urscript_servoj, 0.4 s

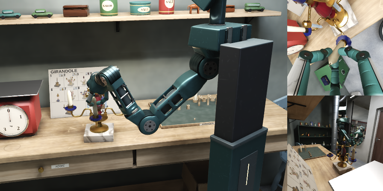R joints -66 42 111 -66 -101 -153, 416 351 253, 50 -5 -87, -86 11 -50, 16, tips 0 -16 151, 14 8 152, -14 8 152. Torso joints 656. Base. Camera -774 999 761, 74 -58 -34, -62 -78 -1
servoj([-1.1606, 0.7329, 1.9456, -1.1536, -1.7572, -2.6725])
rq_move(227)
set_thumb([0.000, -0.016, 0.151])
set_index([0.014, 0.008, 0.152])
set_middle([-0.014, 0.008, 0.152])
set_torso([0.656])
set_base([0.000, 0.000, 0.0000])

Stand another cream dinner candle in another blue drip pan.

servoj([-1.1235, 0.7511, 1.9596, -1.0828, -1.8154, -2.6605])
rq_move(252)
set_thumb([0.000, -0.005, 0.146])
set_index([-0.002, 0.000, 0.142])
set_middle([0.001, 0.001, 0.144])
set_base([0.000, 0.000, -0.0001])
